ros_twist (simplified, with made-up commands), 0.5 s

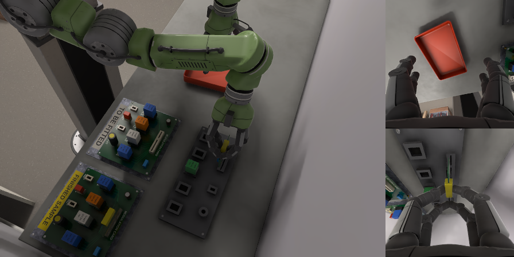R 627 -47 100, 19 -39 -90, 95 30 7, 6, tips 19 -12 146, 18 10 145, -18 3 146, -18 -6 146. L 422 181 127, 0 0 -100, 0 -100 0, 126, tips 18 74 147, 18 -74 147, -18 -74 147, -18 74 147. Base. Camera 760 -361 766, -30 40 -87, 75 66 4

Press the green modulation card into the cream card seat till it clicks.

right_twist: {linear: {x: -0.179, y: -0.089, z: 0.063}, angular: {x: -0.02, y: 0.06, z: 0.01}}
right_gripper: {position: 0.000}
right_thumb: {thumb_x: 0.000, thumb_y: 0.000, thumb_z: 0.000}
right_index: {index_x: 0.000, index_y: 0.000, index_z: 0.000}
right_middle: {middle_x: 0.000, middle_y: 0.000, middle_z: 0.000}
right_ring: {ring_x: 0.000, ring_y: 0.000, ring_z: 0.000}
left_twist: {linear: {x: 0.000, y: 0.000, z: 0.000}, angular: {x: 0.00, y: 0.00, z: 0.00}}
left_gripper: {position: 0.126}
left_thumb: {thumb_x: 0.000, thumb_y: 0.000, thumb_z: 0.000}
left_index: {index_x: 0.000, index_y: 0.000, index_z: 0.000}
left_middle: {middle_x: 0.000, middle_y: 0.000, middle_z: 0.000}
left_ring: {ring_x: 0.000, ring_y: 0.000, ring_z: 0.000}
cmd_vel: {linear: {x: 0.000, y: 0.000}, angular: {z: 0.000}}
